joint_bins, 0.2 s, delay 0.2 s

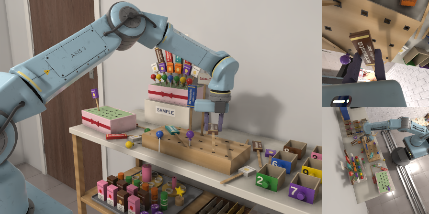R joints 0 56 -32 68 -129 -75 -41, 680 -175 110, 0 0 -100, 48 -87 0, 31. Torso joints 506. Base. Camera -96 -557 391, 76 60 -25, 62 -78 1

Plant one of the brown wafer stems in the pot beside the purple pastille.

129 123 128 122 138 108 166 93 128 128 128 128
